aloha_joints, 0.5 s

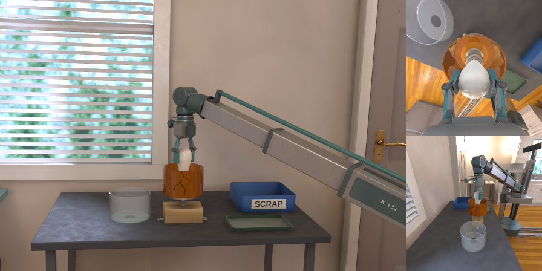R joints 44 108 247 249 0 -108 -164, 701 -633 230, 0 0 -100, -87 -50 0, 54. Torso joints 447. Base. Camera 873 1011 561, -14 -98 -15, -99 14 3
[0.773, 1.891, 0.247, 0.249, 0.005, -1.889, -2.866, 0.57, 0.447, 0.000, 0.000, 0.000]

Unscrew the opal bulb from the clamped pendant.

[0.772, 1.893, 0.247, 0.250, -0.004, -1.892, -2.917, 0.68, 0.447, 0.000, 0.000, 0.000]
